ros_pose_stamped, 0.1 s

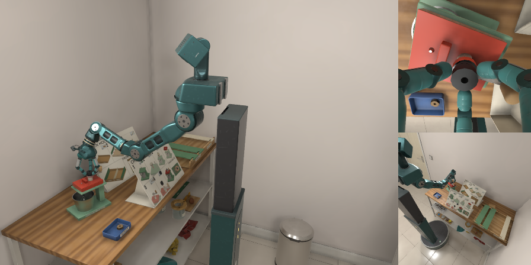R 639 7 1058, 1 -1 -100, -54 -84 0, 33, tips 0 -25 151, 22 13 151, -21 12 151. Base. Camera -343 1187 1861, 28 -89 -37, -95 -31 2
pose: {position: {x: 0.6392, y: 0.0071, z: 1.0585}, orientation: {x: 0.959, y: -0.283, z: 0.005, w: 0.003}}
gripper: {position: 0.0333}
thumb: {thumb_x: 0.0000, thumb_y: -0.0253, thumb_z: 0.1510}
index: {index_x: 0.0218, index_y: 0.0126, index_z: 0.1511}
middle: {middle_x: -0.0211, middle_y: 0.0122, middle_z: 0.1511}
base: {forward: 0.0000, left: 0.0000, turn_left: 0.000}

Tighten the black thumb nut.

pose: {position: {x: 0.6402, y: 0.0075, z: 1.0583}, orientation: {x: 0.999, y: -0.053, z: 0.003, w: 0.001}}
gripper: {position: 0.0364}
thumb: {thumb_x: 0.0000, thumb_y: -0.0268, thumb_z: 0.1520}
index: {index_x: 0.0233, index_y: 0.0136, index_z: 0.1521}
middle: {middle_x: -0.0232, middle_y: 0.0132, middle_z: 0.1521}
base: {forward: 0.0001, left: 0.0000, turn_left: 0.000}
